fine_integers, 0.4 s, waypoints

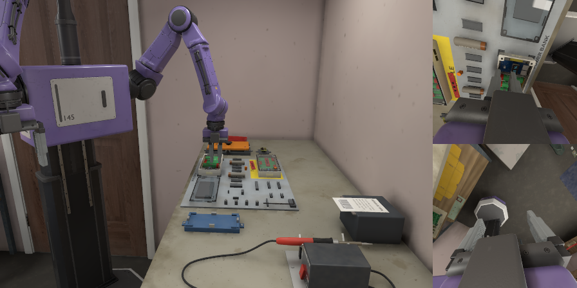R 414 -281 229, 0 0 -100, 0 -100 0, 94. L 342 387 64, 0 0 -100, -77 -63 0, 20. Base. Camera 1125 -410 439, -67 69 -27, 72 70 -1
41448,-28077,22925,-31408,-1,-7,9400,34248,38746,6353,28363,-13448,17,1977,0,0,0

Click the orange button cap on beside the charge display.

41519,-28010,22907,-31420,0,-1,9400,40140,47983,6197,28361,-13441,10,1977,1,-1,1
